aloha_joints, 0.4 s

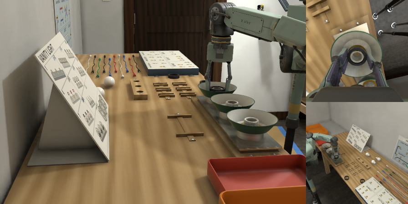R joints -68 103 65 137 63 96 -137, 517 -25 933, 0 -1 -100, -89 46 -1, 51. Torso joints 608. Base. Camera 1029 1040 1253, -24 -92 -31, -97 25 1
[-1.183, 1.795, 1.136, 2.395, 1.099, 1.678, -2.383, 0.43, 0.608, 0.000, 0.000, 0.000]

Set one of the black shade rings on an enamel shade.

[-1.161, 1.751, 1.123, 2.397, 1.118, 1.722, -1.437, 0.36, 0.607, 0.000, 0.000, 0.000]
